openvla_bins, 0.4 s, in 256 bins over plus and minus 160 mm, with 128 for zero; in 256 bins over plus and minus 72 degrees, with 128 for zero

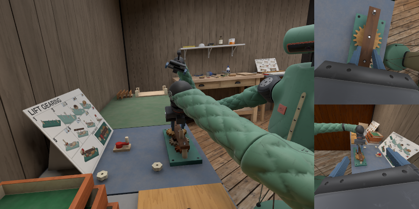R 114 -217 1042, -21 42 -88, -93 -35 5, 110. L 93 104 761, 4 71 70, 100 -8 3, 33. Base. Camera 380, -7 -97 -25

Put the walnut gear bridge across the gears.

128 128 128 128 128 128 255 128 129 129 128 128 128 109 128 128 128
